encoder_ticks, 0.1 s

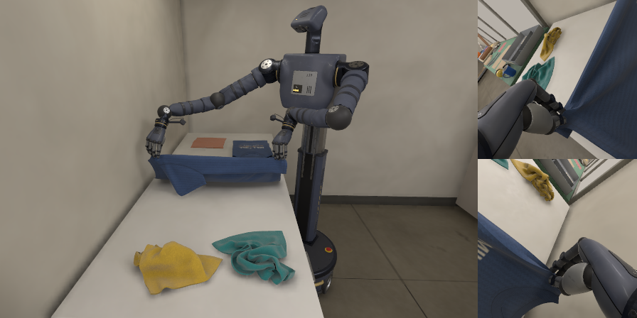R joints 44 44 -23 45 74 -57 -63, 649 -512 1006, 13 -15 -98, 83 55 3, 0, tips 14 36 125, 21 53 126, 4 50 127, -12 47 122, -27 49 109. L joints 67 9 -114 126 23 -105 121, 319 -17 1007, 3 2 -100, -100 2 -3, 0, tips 15 -37 125, 22 -52 126, 4 -52 126, -13 -47 122, -28 -49 110. Torso joints 884. Base. Camera 1410 540 1487, -75 -54 -38, -59 81 0
2554,2550,1784,2561,2895,1403,1331,0,14,36,125,21,53,126,4,50,127,-12,47,122,-27,49,109,2810,2150,748,3484,2311,855,3421,0,15,-37,125,22,-52,126,4,-52,126,-13,-47,122,-28,-49,110,884,0,0,2048

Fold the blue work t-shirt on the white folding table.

2553,2576,1793,2607,2901,1379,1368,0,20,77,103,19,31,115,5,36,119,-12,47,122,-28,49,109,2853,2141,767,3516,2358,831,3426,0,22,-84,96,18,-24,111,5,-38,118,-12,-47,122,-28,-49,110,883,0,0,2048
